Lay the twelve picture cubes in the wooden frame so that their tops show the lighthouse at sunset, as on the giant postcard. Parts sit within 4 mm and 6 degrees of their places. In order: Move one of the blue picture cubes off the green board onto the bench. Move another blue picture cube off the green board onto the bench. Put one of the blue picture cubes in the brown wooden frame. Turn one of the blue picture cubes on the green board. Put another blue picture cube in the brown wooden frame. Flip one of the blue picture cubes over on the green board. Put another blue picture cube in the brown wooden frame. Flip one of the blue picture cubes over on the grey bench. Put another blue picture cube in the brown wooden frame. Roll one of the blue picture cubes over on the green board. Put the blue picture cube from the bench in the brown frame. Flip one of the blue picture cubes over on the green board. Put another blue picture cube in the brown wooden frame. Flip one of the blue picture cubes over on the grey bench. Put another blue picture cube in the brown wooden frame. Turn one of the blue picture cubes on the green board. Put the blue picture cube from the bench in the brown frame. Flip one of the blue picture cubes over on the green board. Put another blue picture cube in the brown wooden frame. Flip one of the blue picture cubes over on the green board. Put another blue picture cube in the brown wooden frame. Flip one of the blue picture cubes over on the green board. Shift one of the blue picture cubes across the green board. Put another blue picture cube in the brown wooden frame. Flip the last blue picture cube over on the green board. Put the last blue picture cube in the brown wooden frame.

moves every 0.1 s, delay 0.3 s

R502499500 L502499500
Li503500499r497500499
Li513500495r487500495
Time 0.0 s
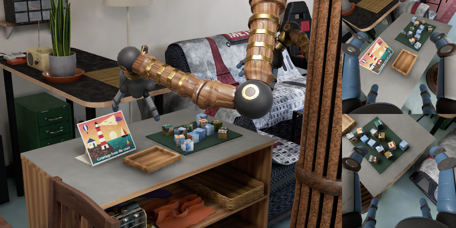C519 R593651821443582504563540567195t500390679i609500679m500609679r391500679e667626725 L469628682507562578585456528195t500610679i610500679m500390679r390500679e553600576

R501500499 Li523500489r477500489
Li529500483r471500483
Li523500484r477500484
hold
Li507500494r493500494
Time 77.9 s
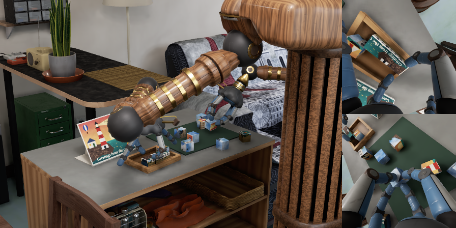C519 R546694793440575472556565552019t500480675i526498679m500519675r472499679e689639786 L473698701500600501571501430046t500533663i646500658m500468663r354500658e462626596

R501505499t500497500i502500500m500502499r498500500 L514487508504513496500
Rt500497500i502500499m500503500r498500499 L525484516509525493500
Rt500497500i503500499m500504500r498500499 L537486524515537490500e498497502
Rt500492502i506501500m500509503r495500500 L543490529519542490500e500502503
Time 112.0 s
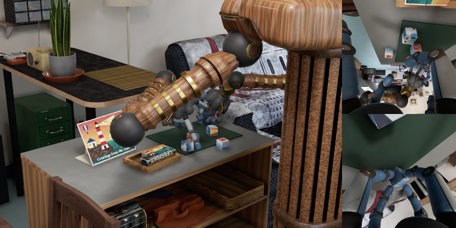C519 R537700829453576545445435553042t500468678i535500679m500530677r464500678e673644786 L521677739541579545410544505046t500533663i644500660m500467663r354500658e463634605

R502483500491506507500 L529515513483490508500
R502479500486509511500 L529515513485489509500
R502478500484510512500e505505495 L529516513485488510500
R502483500486509510500e503504497 L529516513487488511500
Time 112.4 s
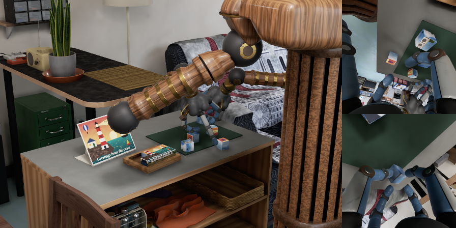C519 R537696829452577541450437559049t500465679i535500679m500534678r465500678e674644786 L533685744532592524410537479046t500533663i644500660m500467663r354500657e457635635

R501490500490507508500 L530516513489488513500
R501494500492505506500 L528516512491488513500
L522512509494491511500
R500498499499500501500 L515508505497494508500
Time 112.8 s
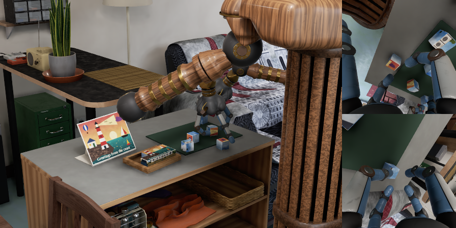C519 R537689829445577532469446578050t500465679i535500679m500535679r465500678e677646783 L544693750515599508412517456046t500533663i644500660m500467663r354500657e461636666

L507503502499497504500
R500499498
hold
hold
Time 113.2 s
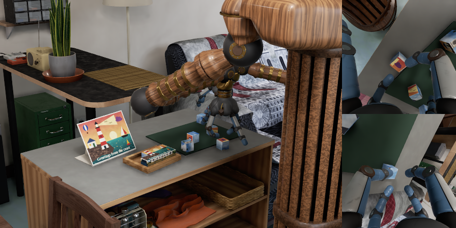C519 R537688830443577529474449582050t500465679i535500679m500535679r465500678e677648782 L552697754501600500417500445046t500533663i644500660m500467663r354500657e472638688

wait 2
R499500499 L499500499
R498500498 L498500498
L499500498
hold
